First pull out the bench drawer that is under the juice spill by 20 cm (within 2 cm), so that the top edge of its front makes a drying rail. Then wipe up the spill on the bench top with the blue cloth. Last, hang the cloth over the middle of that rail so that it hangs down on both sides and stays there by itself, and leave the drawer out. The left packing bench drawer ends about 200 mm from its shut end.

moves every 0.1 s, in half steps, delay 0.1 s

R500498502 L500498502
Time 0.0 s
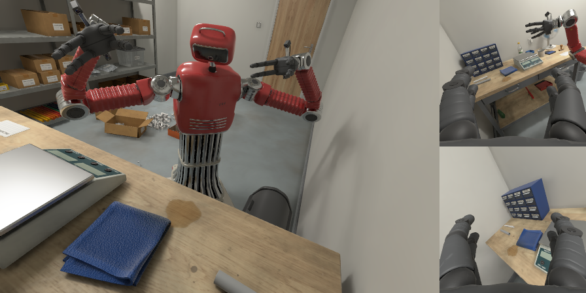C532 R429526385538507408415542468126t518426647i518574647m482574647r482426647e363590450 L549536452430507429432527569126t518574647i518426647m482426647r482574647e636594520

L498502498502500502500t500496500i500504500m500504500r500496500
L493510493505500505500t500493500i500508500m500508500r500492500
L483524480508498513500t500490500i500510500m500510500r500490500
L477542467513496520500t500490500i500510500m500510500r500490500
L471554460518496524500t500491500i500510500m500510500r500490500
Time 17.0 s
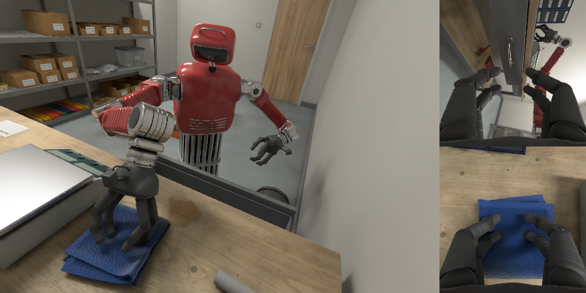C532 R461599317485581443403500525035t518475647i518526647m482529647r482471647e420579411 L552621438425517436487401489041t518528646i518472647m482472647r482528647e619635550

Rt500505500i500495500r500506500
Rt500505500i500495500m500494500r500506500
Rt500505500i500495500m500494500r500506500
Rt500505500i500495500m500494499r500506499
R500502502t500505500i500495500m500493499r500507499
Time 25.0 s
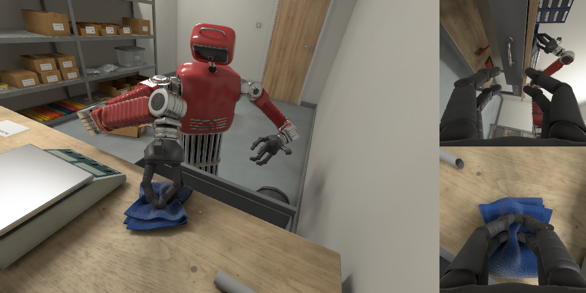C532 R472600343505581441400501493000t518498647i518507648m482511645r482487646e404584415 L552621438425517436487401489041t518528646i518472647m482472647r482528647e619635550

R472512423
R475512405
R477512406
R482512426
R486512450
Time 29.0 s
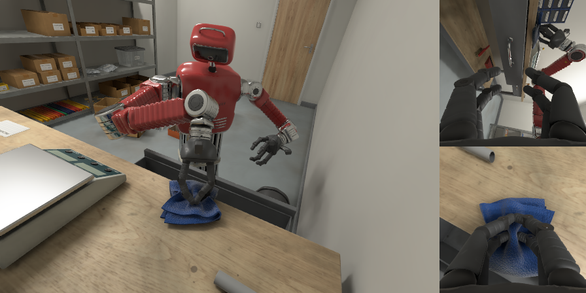C532 R500600347503581441400500494000t518498647i518507648m482512645r482488646e427582409 L552621438425517436487401489041t518528646i518472647m482472647r482528647e619635550

R570510467
R530510483
R490510500
R449510512
R415510523
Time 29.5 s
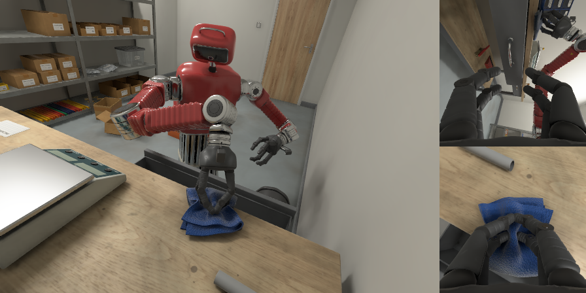C532 R504600344504580441400500494000t518498647i518507648m482512645r482487646e431581409 L552621438425517436487401489041t518528646i518472647m482472647r482528647e619635550

R395510530
R390510533
R403510525
R421510512
R446510488
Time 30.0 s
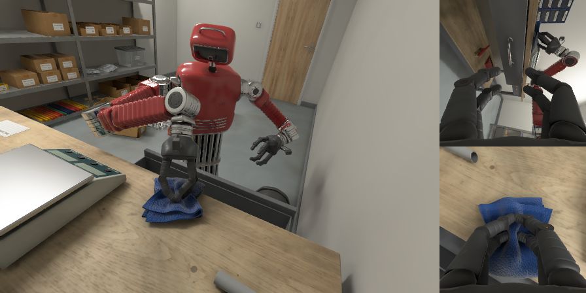C532 R480600350505580440400501494000t518498647i518507648m482512645r482487646e407584414 L552621438425517436487401489041t518528646i518472647m482472647r482528647e619635550

R461510457
R473510427
R475510405
R478510408
R480510424
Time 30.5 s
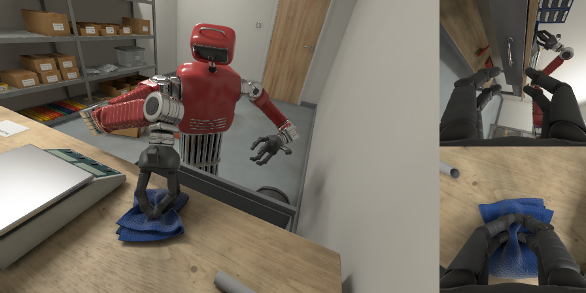C532 R472600333504581442400500494000t518498647i518507648m482512645r482487646e410583413 L552621438425517436487401489041t518528646i518472647m482472647r482528647e619635550

R488510447
R494510477
hold
hold
R498498498500496502500
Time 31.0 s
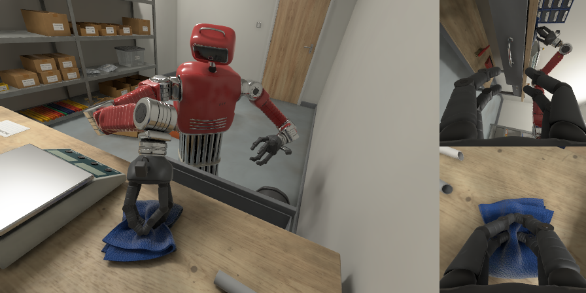C532 R471600326504581441400500494000t518498647i518507648m482512645r482488646e413582412 L552621438425517436487401489041t518528646i518472647m482472647r482528647e619635550

R500482502500492502500
R503456508498486500500
R505430517498480500500
R511424529500474500500
R518430538500470500500
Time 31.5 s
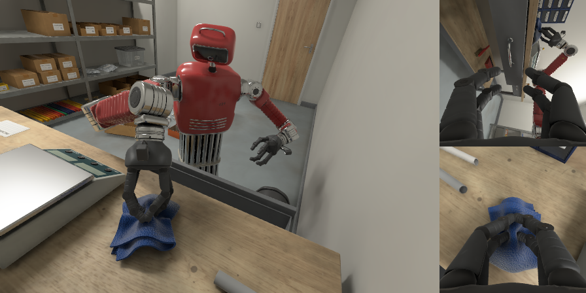C532 R473587330512581442402500479000t518498647i518507648m482511645r482487646e412577413 L552621438425517436487401489041t518528646i518472647m482472647r482528647e619635550

R524452553500466500500
R533472566500464500500
R538494573500462502500
R540506575502462502500r500536477
R540510577502464500500
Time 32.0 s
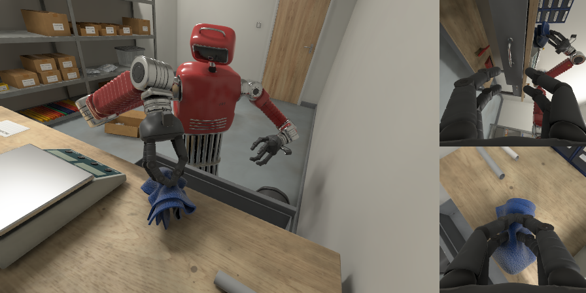C532 R482582347530581450415499448000t518498647i518507648m482511645r482487646e406577415 L552621438425517436487401489041t518528646i518472647m482472647r482528647e619635550

R543510580502462500500
R543512578500462500500
R542512576500464500500
R543512578502464500500
R543510578502462502500
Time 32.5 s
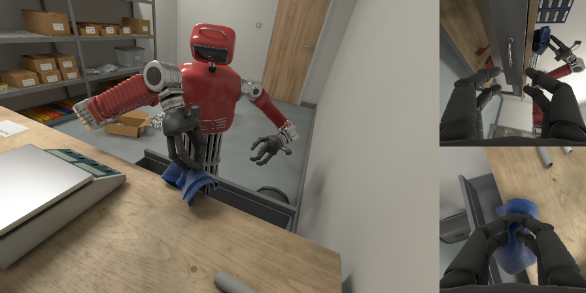C532 R494585369545581462437499422000t518498647i518507648m482510644r482487647e403581416 L552621438425517436487401489041t518528646i518472647m482472647r482528647e619635550

R540512575502464502500
R534508564502470500500
R525504545502478500500m500468481
R514502528500484500500
R506500515
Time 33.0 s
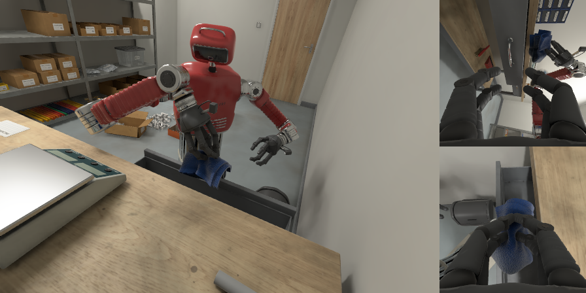C532 R503588384552582475458499409000t518498647i518507648m482510644r482487647e405583415 L552621438425517436487401489041t518528646i518472647m482472647r482528647e619635550

hold
hold
hold
hold
hold
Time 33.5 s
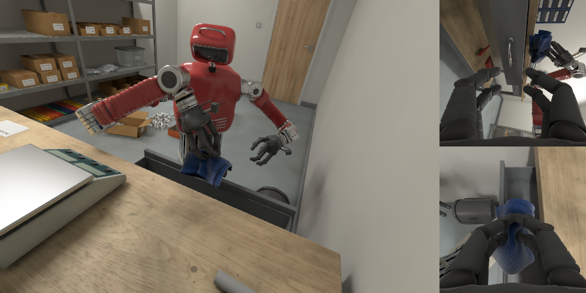C532 R503588384552582476459499409000t518498647i518507648m482510644r482486647e405583415 L552621438425517436487401489041t518528646i518472647m482472647r482528647e619635550

hold
hold
R498498502500498500500
hold
hold
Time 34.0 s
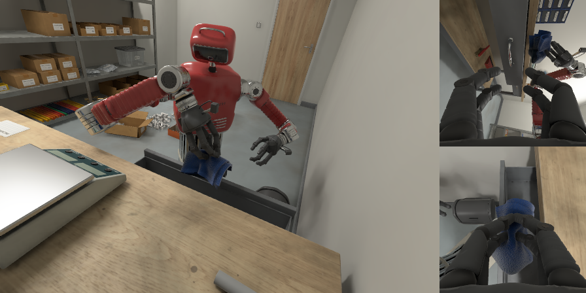C532 R503589384553582476459499409000t518498647i518507648m482510644r482486647e405584415 L552621438425517436487401489041t518528646i518472647m482472647r482528647e619635550

hold
hold
hold
hold
R500496502
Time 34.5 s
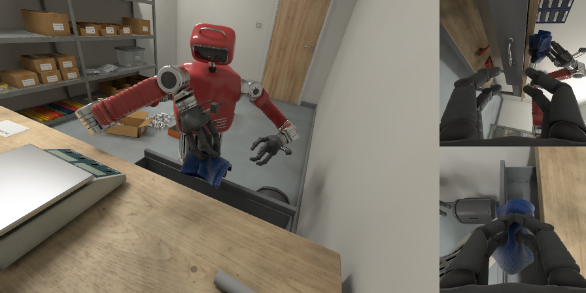C532 R503588384553582476459499409000t518498647i518507648m482510644r482486647e405584415 L552621438425517436487401489041t518528646i518472647m482472647r482528647e619635550

hold
hold
hold
hold
Re498494500
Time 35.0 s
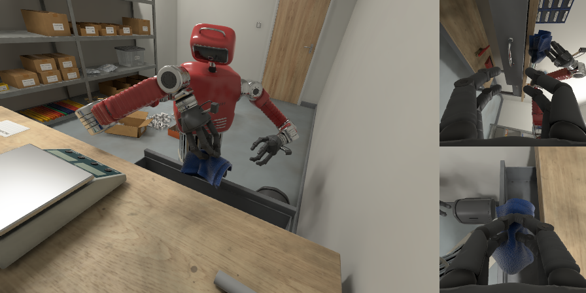C532 R503588384553582476459499409000t518498647i518507648m482510644r482486647e405584415 L552621438425517436487401489041t518528646i518472647m482472647r482528647e619635550

Re488480504
Re483470507
Re481466509
Re487472506
hold
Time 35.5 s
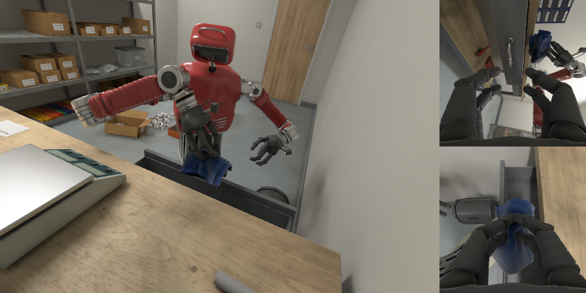C532 R503588384553582476459499409000t518498647i518507648m482509644r482486647e401576417 L552621438425517436487401489041t518528646i518472647m482472647r482528647e619635550

hold
hold
hold
hold
hold
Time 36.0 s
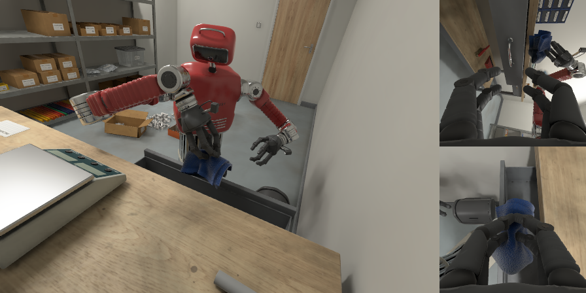C532 R503588384552582476459499409000t518498647i518507648m482509644r482486647e401576417 L552621438425517436487401489041t518528646i518472647m482472647r482528647e620635550

hold
hold
hold
hold
hold
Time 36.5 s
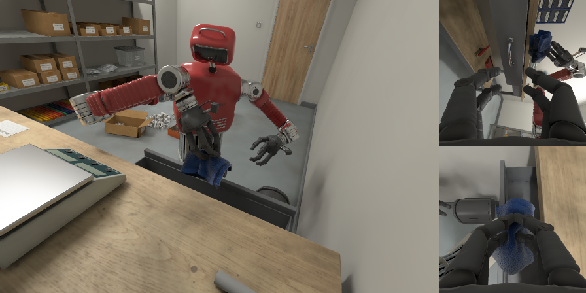C532 R503588384553582476459499409000t518498647i518507648m482509644r482486647e401576417 L552621438425517436487401489041t518528646i518472647m482472647r482528647e620635550

hold
R500510502
R501522504
R501534508
R504538514
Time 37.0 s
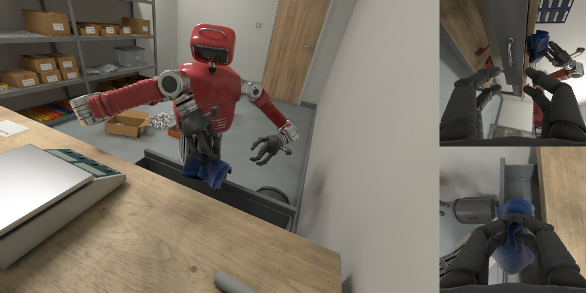C532 R504593385553582476459499409000t518498647i518507648m482509644r482486647e400579417 L552621438425517436487401489041t518528646i518472647m482472647r482528647e620635550

R510528525
R513514534
R516504540
R516502538
R515508534
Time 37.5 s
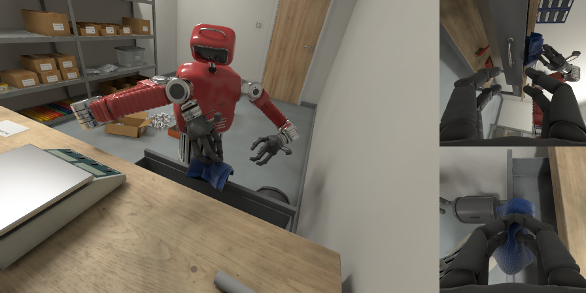C532 R507598393553582476459499409000t518498647i518507648m482509644r482486647e401581417 L552621438425517436487401489041t518528646i518472647m482472647r482528647e620635550

R510516527
R504526514e496506503
R500530502
R498532498
R498532498
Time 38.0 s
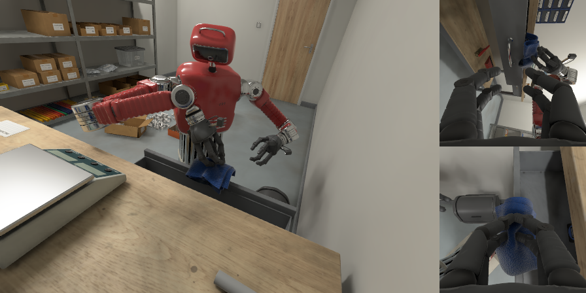C532 R509606396553582476459499409000t518498647i518507648m482509644r482486647e400583417 L552621438425517436487401489041t518528646i518472647m482472647r482528647e619635550

R498528498
R496522499
R495518497
R497514496
hold
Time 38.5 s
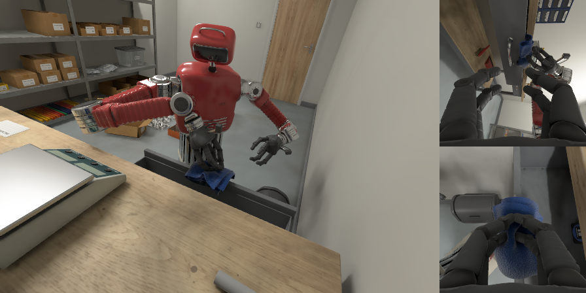C532 R508609396553581476459499409000t518498647i518507648m482508643r482485647e399585418 L552621438425517436487401489041t518528646i518472647m482472647r482528647e619635550

hold
hold
hold
hold
hold
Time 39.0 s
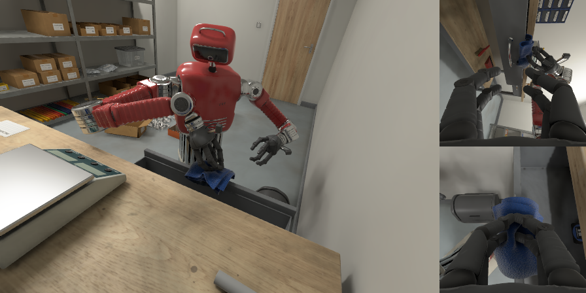C532 R509609396553581476459500409000t518498647i518507648m482508643r482485647e399585418 L552621438425517436487401489041t518528646i518472647m482472647r482528647e619635550

hold
hold
hold
hold
hold
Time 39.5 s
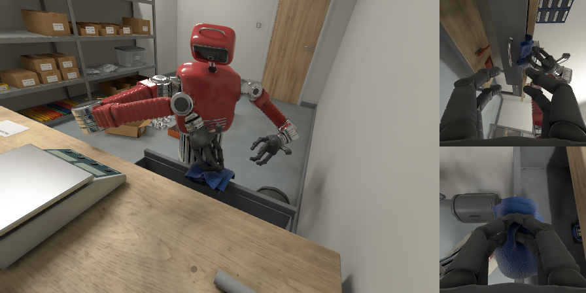C532 R509609396553581476459500409000t518498647i518507648m482508643r482485647e399585418 L552621438425517436487401489041t518528646i518472647m482472647r482528647e619635550

hold
hold
hold
hold
hold
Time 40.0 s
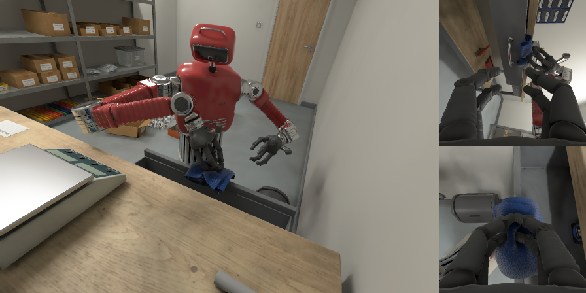C532 R509609396553581476460500409000t518498647i518507648m482508643r482485647e399585418 L552621438425517436487401489041t518528646i518472647m482472647r482528647e619635550

hold
hold
hold
hold
hold
